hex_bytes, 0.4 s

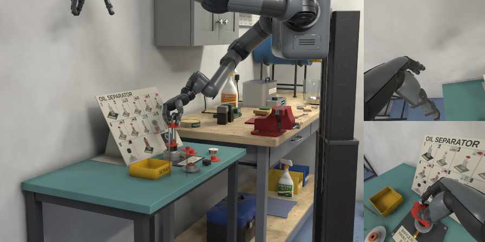R -37 347 1937, 0 80 -60, -98 11 14, 6, tips 16 31 124, 25 63 125, 6 44 75, -13 40 67. L -299 -78 1692, 0 100 -2, 100 0 -2, 96, tips 17 13 122, 29 -106 123, 6 -107 125, -18 -107 121. Base. Camera 502, 0 17 98, 100 0 0

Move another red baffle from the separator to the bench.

80D7FC7EE800800800FFF8188CC7C27F27707C38008017CA8058017CB800800800800800800000800800800800800800800800800800800800800800800
